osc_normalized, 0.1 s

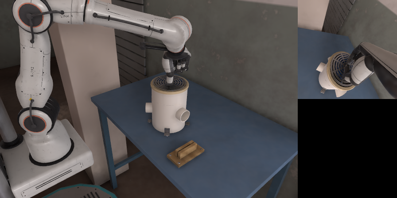R 567 -133 217, 2 2 -100, 71 70 3, 2, tips 24 49 155, 26 81 157, 9 64 89, -15 61 80, -31 59 72. Base. Camera -14 -768 664, 50 69 -53, 80 -60 -2

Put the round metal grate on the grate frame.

[0.003, -0.001, -0.013, 0.000, 0.000, 0.000, 1.00, 0.000, 0.000, 0.000, 0.000, 0.000, 0.000, 0.000, 0.000, 0.000, 0.000, 0.000, 0.000, 0.000, 0.000, 0.000, 0.000, 0.000, 0.000]
